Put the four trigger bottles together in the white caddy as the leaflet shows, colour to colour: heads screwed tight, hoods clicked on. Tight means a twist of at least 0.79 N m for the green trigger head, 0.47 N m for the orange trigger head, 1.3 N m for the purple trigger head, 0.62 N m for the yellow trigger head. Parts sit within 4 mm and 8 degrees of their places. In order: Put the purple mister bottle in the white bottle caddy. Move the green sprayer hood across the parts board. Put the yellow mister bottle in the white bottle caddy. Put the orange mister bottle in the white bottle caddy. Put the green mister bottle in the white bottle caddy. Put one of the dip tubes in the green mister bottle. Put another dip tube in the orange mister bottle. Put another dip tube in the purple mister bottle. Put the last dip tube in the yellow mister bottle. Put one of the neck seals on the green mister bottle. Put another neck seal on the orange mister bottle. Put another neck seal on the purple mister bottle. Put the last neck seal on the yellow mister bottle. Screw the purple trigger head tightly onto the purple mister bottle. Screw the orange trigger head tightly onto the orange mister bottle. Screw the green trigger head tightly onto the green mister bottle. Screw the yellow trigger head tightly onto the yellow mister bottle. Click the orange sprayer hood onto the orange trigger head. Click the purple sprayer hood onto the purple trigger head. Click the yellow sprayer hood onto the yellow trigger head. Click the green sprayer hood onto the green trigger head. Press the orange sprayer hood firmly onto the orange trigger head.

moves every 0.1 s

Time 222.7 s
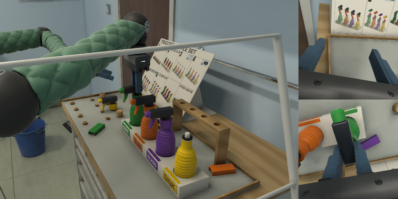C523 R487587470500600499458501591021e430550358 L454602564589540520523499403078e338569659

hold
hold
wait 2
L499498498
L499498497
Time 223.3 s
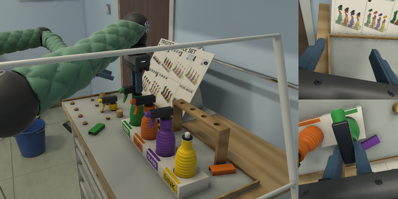C523 R487587470500600500458501591021e430550358 L454602564589540520523499403078e338569659

hold
hold
hold
R500498498
R500498497
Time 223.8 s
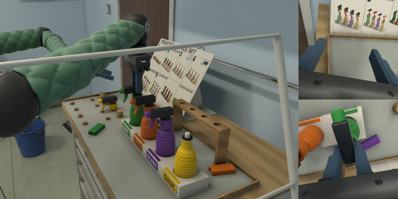C523 R487587470500600499458501591021e430550358 L454602564589540520523499403078e339569659

hold
hold
hold
R499498499500500500523
hold
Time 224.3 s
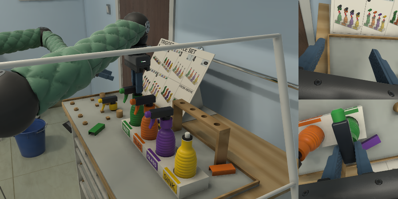C523 R487587469500600499458501591034e430550358 L454602564589540520523499403078e339569659

hold
R499499498
R499493498
R499482499
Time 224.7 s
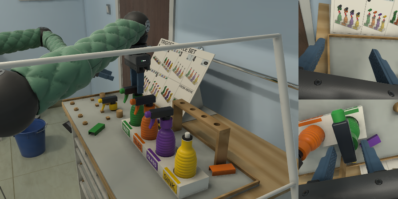C523 R487585469500600499458501591044e430550358 L454602564589540520523499403078e339569659

R494476506
R486478517500499500500
R479487529
R474500537500499500500
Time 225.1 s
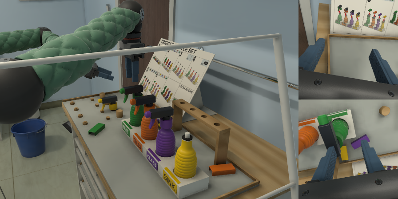C523 R481579478500600499457501590044e431546363 L454602564589540520523499403078e339569659

R471511541e510505528
R471516539e510505530
R470517540501499500500
R471517540
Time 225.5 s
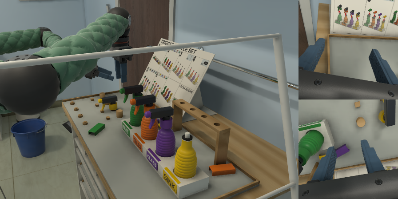C523 R470586496500600499456501590044e435547374 L454602564589540520523499403078e339569659

R471518540
R471520539
R473523536500499500500
R476528533
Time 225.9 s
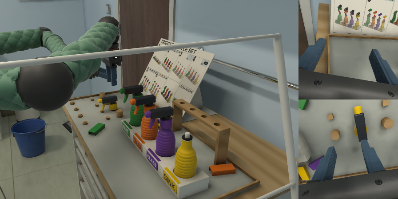C523 R459595512500600499456501590044e439551387 L454602564589540520523499403078e339569659

R482530524501499500500
R490528512
R497518502
R498509499
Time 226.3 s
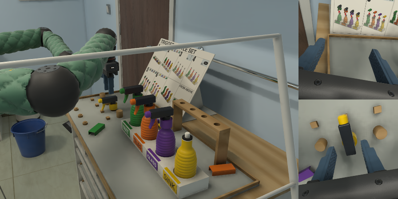C523 R456606518500600500455500589044e440557392 L454602564589540520522499403078e339569659

hold
hold
hold
R504504501e501503507
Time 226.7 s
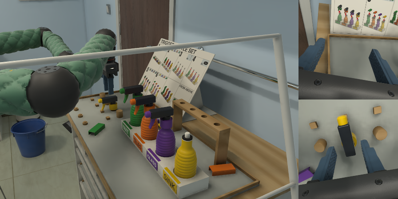C523 R456606518500600500455500589044e440557392 L454602564589540520523499403078e339569659

R509511503
R509515503
R505516502
R502516500
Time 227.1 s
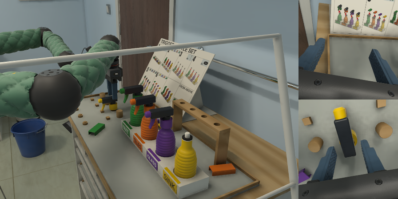C523 R459613519500600500455500589044e440560394 L454603564589540520523499403078e339569659

R499514499
R499508499500500500500
hold
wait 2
R499498499500500500460
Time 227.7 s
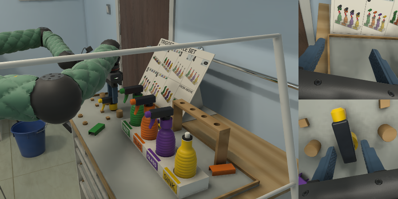C523 R459616519500600500455500589044e440562394 L454602564589540520523499403078e339569659

R499498499500500500460
R499498499500500500460
R499498499500500500467
hold
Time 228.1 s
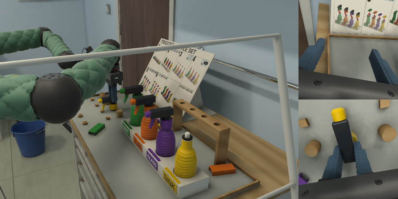C523 R459616519500600500455500589021e440562394 L454602564589540520523499403078e339569659

hold
R499492499
R499481499
R499467499500501500500
R499457498500502500500 L499498499
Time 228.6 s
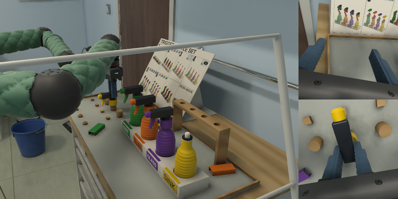C523 R459609519500600500455500590021e440559394 L454602564589540520523499403078e339569659

R499449499500504500500
R499445499500504500500
R500444497500504500500
R502443493500505500500e497473504
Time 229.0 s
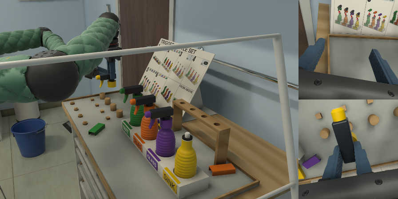C523 R459588519500600500460500592021e440548395 L454602564589540520523499403078e339569659

R506446485500505500500e496475498
R511453475500505500500e495479489
R517464464500506500500e494486478
R521476457500506500500
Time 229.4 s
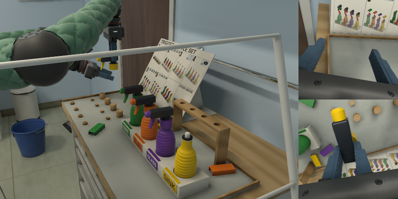C523 R464568509500600500468500595021e437537388 L454602564589540520522499403078e339569659

R523489452500505500500
R524495450500504500500
R524499449500504500500e491497466
R524499449500505500500e488488467
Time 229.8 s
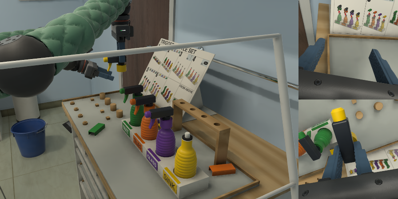C523 R474566489500600500474500597021e433537372 L454602564589540520523499403078e339569659

R525498449500505500500e488493468
R524500449500504500500e491504472
R525500449500504500500e492508474
R525500448500504500500e492508476
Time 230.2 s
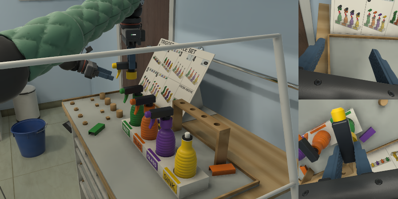C523 R484566468499600500481500598021e427535357 L454602564589540520523499403078e339569659

R524500450500504500500e492507479
R524499450499504499500
R524499450499504499500
R525499449500505500500
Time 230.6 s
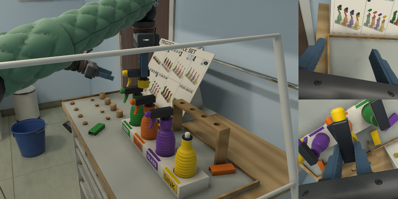C523 R495567447500600500486500599021e422537346 L454602564589540520523499403078e339569659

R524500450500505500500
R524500450500504500500
R524500449500504500500e494504488
R524499451500504499500e495502491
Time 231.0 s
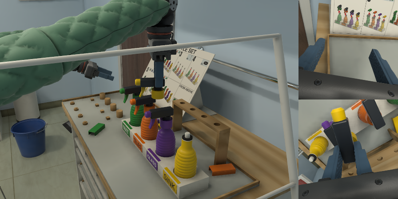C523 R505567426499600500493500600021e417540338 L454602564589540520523499403078e338569659

R524499449499504499500e495502492
R524501449499504500500
R524504451500504500500
R524510451500504499500
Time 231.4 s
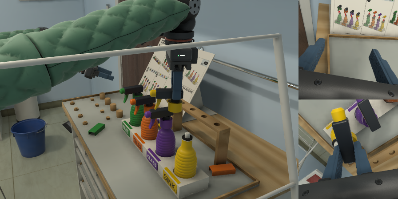C523 R515568405499600500499500600021e414541333 L454602564589540520523499403078e338569659

R519516461500504499500
R510521476500504500500
R504518490499503500500
R500509497
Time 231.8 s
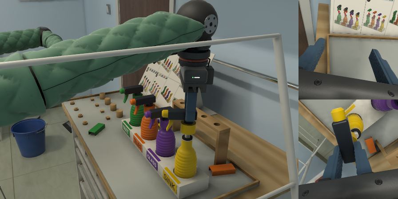C523 R521576393499600500504500600021e413545331 L454602564589540520523499403078e338569659

R499500501
hold
hold
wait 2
R499499501
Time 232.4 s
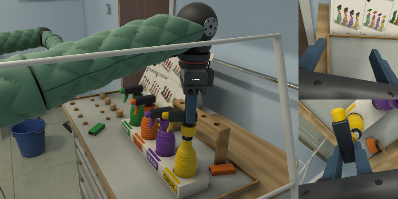C523 R521577393499600500504500600021e413545331 L454602564589540520523499403078e339569659

hold
hold
hold
R498500507501500499500
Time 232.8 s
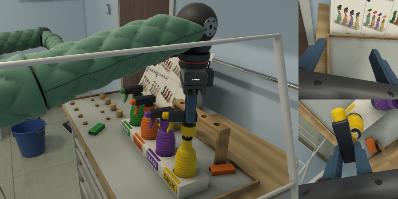C523 R521577394499600500504500600021e413545331 L454602564589540520523499403078e339569659

R499502513
R499507511
R499510505
R498508500
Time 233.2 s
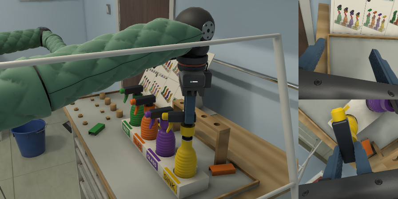C523 R521580398500600500504500600021e414546332 L454602564589540520523499403078e339569659

hold
hold
hold
hold
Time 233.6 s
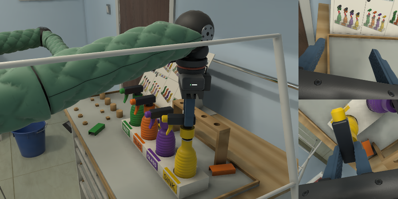C523 R521581397500600500504500600021e414547331 L454602564589540520523499403078e338569659

R500500500
R500503499
R500504499
R499504499
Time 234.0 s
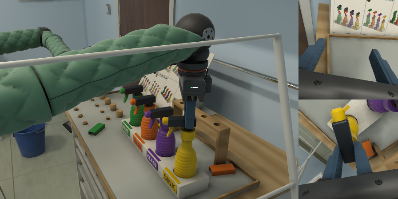C523 R521583397500600500504500600021e414547331 L454602564589540520523499403078e338569659

R498504500
R498504500
R499504500
R499504499
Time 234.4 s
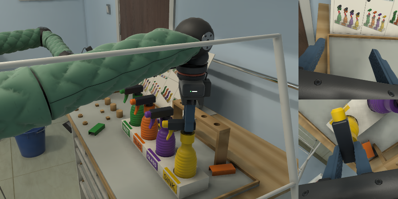C523 R521585397500600500504500600021e414548331 L454602564589540520523499403078e338569659

R499504499
R499504500e504500506
R499502500e505500507
R499498500e507505508
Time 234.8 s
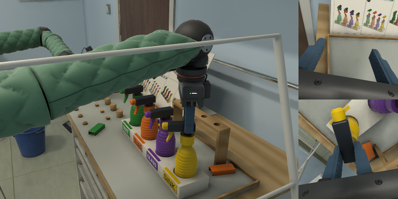C523 R521586397500600500504500600021e414548331 L454602564589540520523499403078e339569659

hold
hold
R498499499
hold
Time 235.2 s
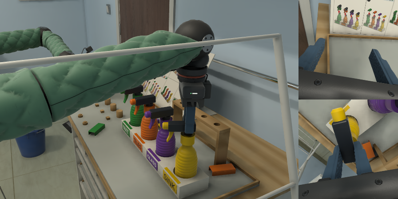C523 R521586397500600500504500600021e414549331 L454602564589540520523499403078e339569659

hold
hold
hold
R499504500 L499498486
R499508500500502500500 L499498471
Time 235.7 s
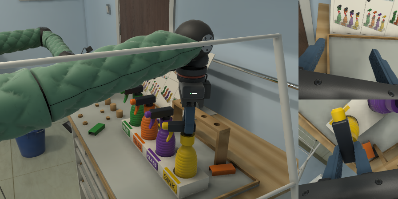C523 R521586397500600500504500600021e414549331 L454602562589540520522499403078e340569659

R499508499500512500500 L500498455
R499509499500524501500 L501499447
R500509499501539501500 L501499442e563504467
R499508499501551501500 L500498442
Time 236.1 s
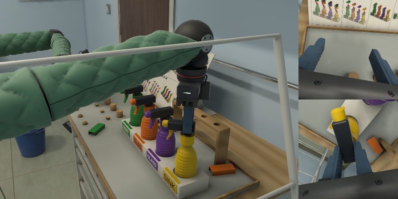C523 R521586397500600500536500593021e414549331 L454602542589540520522499403078e362571648

R499508499500556500500e504502505 L499497443
R498508500500556500500e503501504 L499498444
R498508500500557500500e503503504 L501498444
R499508500500558500500e504504505 L503498444
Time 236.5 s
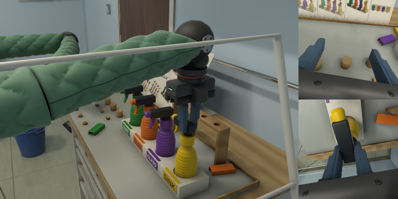C523 R521586397500600500592500538021e414548331 L454602518589540520523499403078e385573630

R499508500500557500500e503504504 L506497444
R498508500500557500500e505504505 L508498445
R499508500500557500500e503505504 L511498446
R499508501500557500500e504504505 L513498447
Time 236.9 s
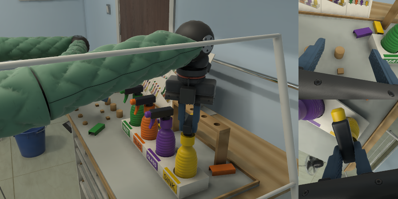C523 R521586397500600501591500458021e414547331 L457602494589540521523500403078e404574608

R499507501500557500500e504503505 L516499448
R499507501500557500500e504503505 L519498449
R499507500500557500500e504503505 L521498449
R499507500500557500500 L522498451
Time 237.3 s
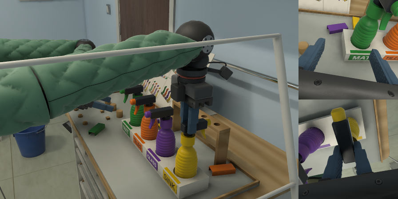C523 R521586397500600501531501405021e414546331 L465602472589541521523500403078e416575586

R499507500500557500500 L523498451
R498507501499557500500 L523499451
R498507501499558500500 L524499450
R499507500500558500500e504502505 L524498451
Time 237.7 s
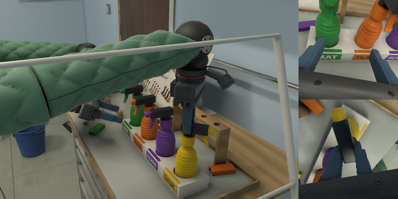C523 R521586398501600500451501413021e414546331 L475602450589541521523500403078e424576564

R499507500500557501500e503502505 L523498452
R499507500500557501500e503502505 L523498451
R499507500500557500500 L524498451
R499507500500558500500 L524498451
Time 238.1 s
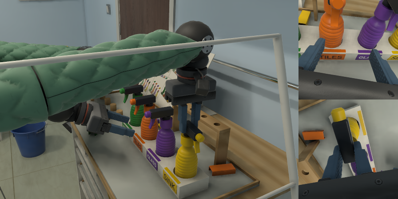C523 R521586397500600501403501476021e413544331 L485602429589541521523500403078e427576543

R498507500500557501500 L523498452
R498506500500554501500 L524498451
R498502500500535500500 L524498450
R498499500500512500500 L524498452
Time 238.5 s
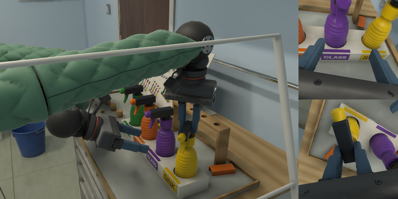C523 R521586397500600501410500544021e413544331 L495602408589541521523500403078e427575521

R498498501499492500500 L523498460
R498498501499477500500e505500507 L521498470
R499498502499461499500 L519500485
R499498502500449499500 L519502496
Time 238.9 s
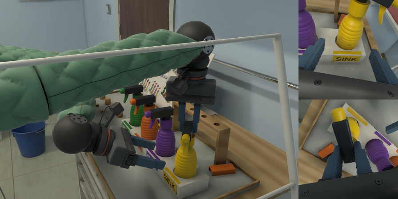C523 R521586397500600501401500515021e413543331 L504602394589541521523500403078e425575506

R499498501500445499500 L519503505
R499498501500444499500 L518504506
R498498500500445499500 L517504506
R498498500499445499500e506506506 L518504506
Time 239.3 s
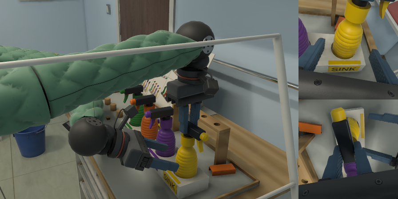C523 R521586397500600501421500439021e413545331 L512605395589540521523499403078e425576505

R499498501499443499500 L518504505
R499498501499443499500 L518504506
R499499501499444499500 L517504506
R499498501500444500500e504504506 L515503505
